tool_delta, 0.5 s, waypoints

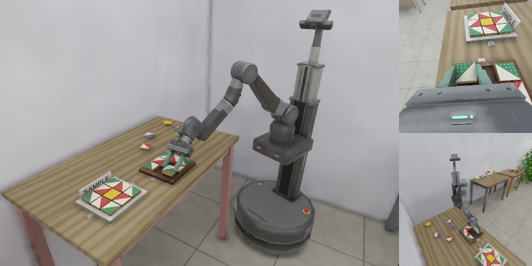R -124 611 934, -43 57 -70, -85 0 52, 49. Base. Camera 666, 0 43 90, 100 -1 0

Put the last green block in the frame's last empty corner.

R485500511501500500490 B500500500
